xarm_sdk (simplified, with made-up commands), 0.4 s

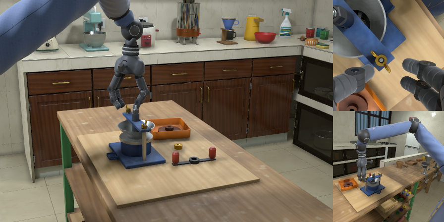R 722 59 166, -8 -3 -100, -67 74 3, 41, tips 0 -33 176, 15 30 178, -15 30 178. Base. Camera 207 -1338 616, 41 86 -30, 90 -43 2
arm.set_servo_cartesian([722.1, 58.8, 166.1, 178.2, -4.7, -137.5])
arm.set_gripper_position(227)
arm.move_thumb(0.0, -33.0, 176.1)
arm.move_index(15.2, 30.2, 177.9)
arm.move_middle(-15.2, 30.2, 177.9)
base.move(0.0, 0.0, 0.0)

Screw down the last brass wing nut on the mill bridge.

arm.set_servo_cartesian([702.7, 40.1, 167.8, 180.0, -0.3, -135.7])
arm.set_gripper_position(224)
arm.move_thumb(0.0, -31.7, 176.2)
arm.move_index(15.2, 31.0, 177.8)
arm.move_middle(-15.2, 30.7, 177.8)
base.move(0.0, 0.1, 0.0)
